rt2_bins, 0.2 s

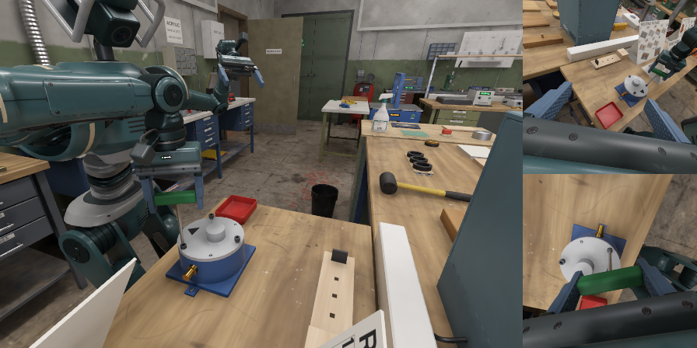R 303 -239 192, 0 -1 -100, -95 -32 0, 79. L 349 193 394, 45 -74 -50, -83 -56 8, 110. Base. Camera 534 -627 443, -14 90 -40, 99 16 0

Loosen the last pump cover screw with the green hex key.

0 128 128 121 128 128 128 93 128 128 128 128 128 128 0 128 128 128
